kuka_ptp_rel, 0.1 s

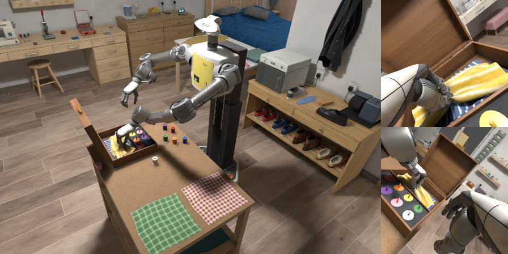R joints 30 64 -45 140 27 -73 62, 545 -224 167, 13 4 -99, 96 25 14, 59, tips 12 13 134, 25 88 135, 6 88 135, -11 89 131. L joints 78 30 -103 93 29 -61 107, 702 -1 46, 10 -1 -100, -99 4 -10, 0, tips 18 -45 135, 28 -55 135, 6 -53 136, -12 -51 131. Torso joints 722. Base. Camera 1041 1199 1054, -46 -66 -59, -83 56 2

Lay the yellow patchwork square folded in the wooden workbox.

R: GRIP(60.0)
L: PTP_REL {A1 -0.14, A2 0.09, A3 -0.04, A4 0.29, A5 -1.29, A6 -0.55, A7 0.62}
